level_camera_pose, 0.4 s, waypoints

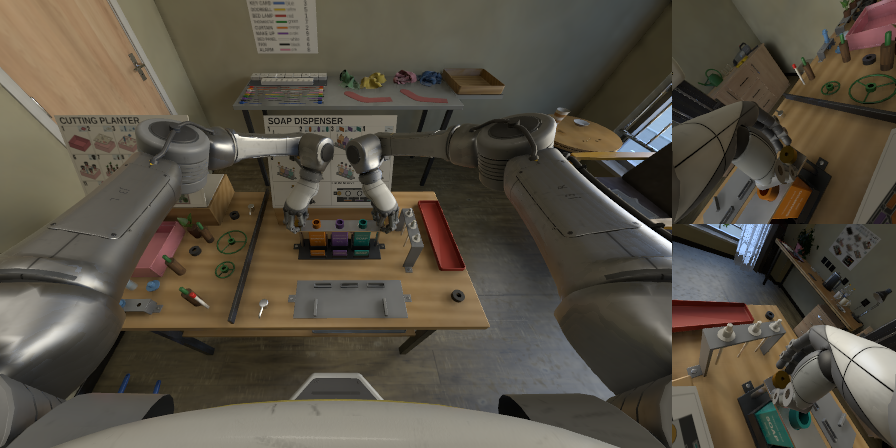R 145 550 464, -1 100 1, 56 1 -83, 32, tips 15 27 134, 26 75 135, 7 76 135, -11 45 68. L -118 548 463, 0 100 -1, 48 1 88, 33, tips 15 -26 134, 25 -75 136, 7 -75 135, -11 -45 68. Base. Head 0 50. Camera 690, 0 77 64, 100 0 0
R536637366499600501556501417032t500500500i500500500m500500500r500500500 L470637366500600499548501588033t500500500i500500500m500500500r500500500 B500500500 E500500

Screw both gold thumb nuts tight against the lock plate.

R536637366500600500599500484032m500499500r500498503 L470637366500600500466500594033i501501500m500501500r500502503
